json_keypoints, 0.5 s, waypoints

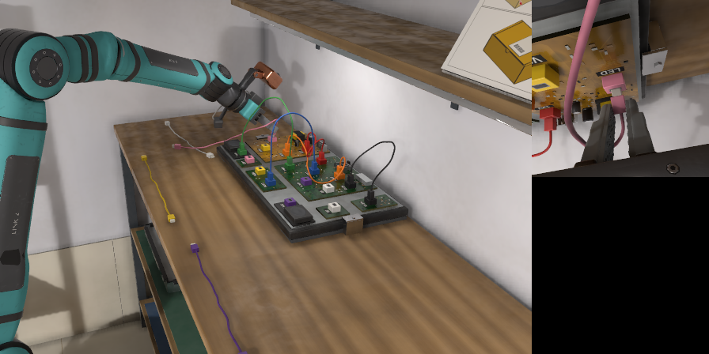R 934 88 76, 69 -28 -67, 38 92 0, 14. Base. Camera -136 -1011 616, 63 66 -41, 72 -69 -1
{"arm": {"points": [851.9, 122.4, 156.3, 928.0, 72.9, 76.0, 940.9, 104.0, 76.0]}, "base": [0.0, 0.0, 0.000]}

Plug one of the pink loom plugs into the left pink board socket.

{"arm": {"points": [845.3, 124.8, 152.6, 921.6, 76.3, 72.3, 933.5, 104.7, 72.3]}, "base": [0.1, 0.1, 0.000]}
